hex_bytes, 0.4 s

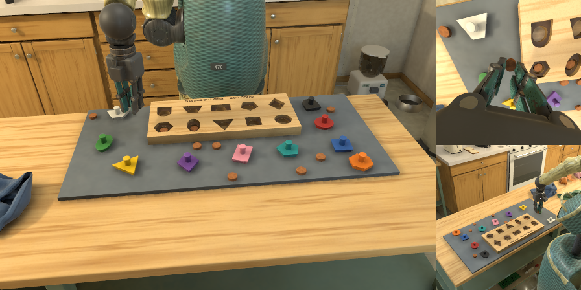R -252 537 918, -1 100 0, 94 1 -34, 20. Base. Camera 645, -1 60 80, 100 2 0

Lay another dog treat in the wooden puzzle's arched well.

AF7A1596F800800800D4E800800800
